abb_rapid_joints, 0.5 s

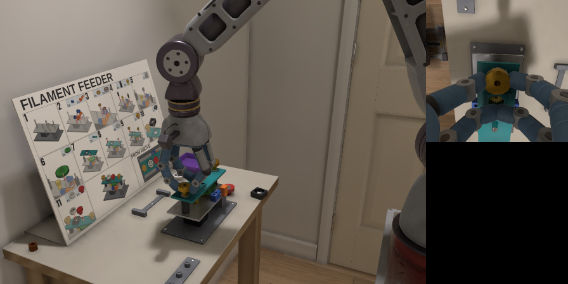R joints -16 21 113 -4 47 15, 762 123 112, 0 -5 -100, 100 7 0, 18, tips 18 -16 145, 18 18 145, -18 4 140, -18 -5 140. Torso joints 383. Base. Camera 396 762 495, 41 -83 -37, -90 -44 -1
MoveAbsJ [-16.2,21.1,112.7,-4.1,47.3,15.0], vmax, fine, tool0;
g_MoveTo 18.4;
Set_thumb [18.2,-16.3,145.0];
Set_index [18.4,18.1,145.5];
Set_middle [-18.4,4.0,139.8];
Set_ring [-18.4,-4.6,140.1];
Set_torso [383.1];
Set_base [0.0,0.0,0.0];

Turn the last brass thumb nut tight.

MoveAbsJ [-15.9,20.8,112.7,-3.0,48.3,33.1], vmax, fine, tool0;
g_MoveTo 3.8;
Set_thumb [18.4,27.7,112.1];
Set_index [18.4,-39.7,91.5];
Set_middle [-18.4,-37.8,99.7];
Set_ring [-18.4,37.7,98.9];
Set_base [0.1,0.0,0.0];
